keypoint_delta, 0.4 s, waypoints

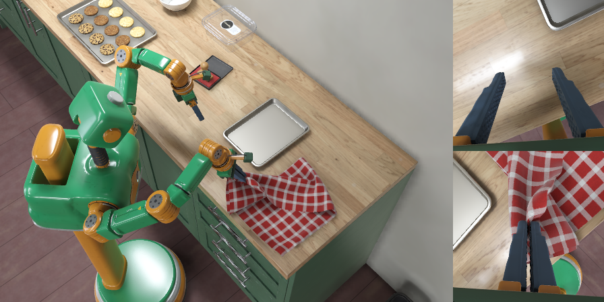R 18 1410 849, 38 91 17, -16 24 -96, 3. L -129 1405 1113, 23 97 10, 34 1 -94, 60. Camera 2439, -2 83 56, 100 2 0

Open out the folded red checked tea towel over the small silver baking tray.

R462543560473508507467510500 L500500500501500496498500505
